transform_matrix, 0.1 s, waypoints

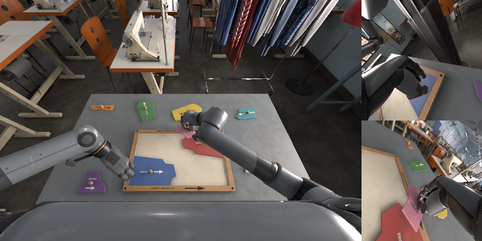R 475 -35 74, 4 4 -100, 75 66 6, 3, tips 17 38 122, 24 57 124, 6 58 123, -14 42 56. L 259 229 72, -1 -6 -100, 55 83 -5, 19, tips 16 -29 123, 25 -65 125, 6 -65 124, -13 -40 66. Base. Head 0 56. Camera 122 0 663, 56 0 -83, 0 -100 0
right matrix: -0.662 0.748 0.044 0.475 0.749 0.661 0.035 -0.035 -0.003 0.056 -0.998 0.074; gripper: 0.003; thumb: 0.017 0.038 0.122; index: 0.024 0.057 0.124; middle: 0.006 0.058 0.123; ring: -0.014 0.042 0.056
left matrix: -0.836 0.548 -0.010 0.259 0.548 0.834 -0.059 0.229 -0.024 -0.054 -0.998 0.072; gripper: 0.019; thumb: 0.016 -0.029 0.123; index: 0.025 -0.065 0.125; middle: 0.006 -0.065 0.124; ring: -0.013 -0.040 0.066
base: 0.000 0.000 0.000
head: -0.001 0.977

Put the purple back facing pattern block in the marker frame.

right matrix: -0.336 0.938 0.083 0.437 0.942 0.337 0.009 0.026 -0.019 0.081 -0.997 0.060; gripper: 0.001; thumb: 0.019 0.057 0.114; index: 0.023 0.048 0.120; middle: 0.006 0.047 0.118; ring: -0.013 0.042 0.056
left matrix: -0.812 0.584 -0.021 0.242 0.584 0.810 -0.049 0.333 -0.012 -0.052 -0.999 0.072; middle: 0.006 -0.064 0.124; ring: -0.013 -0.041 0.066
base: 0.000 0.000 -0.001
head: -0.010 0.973
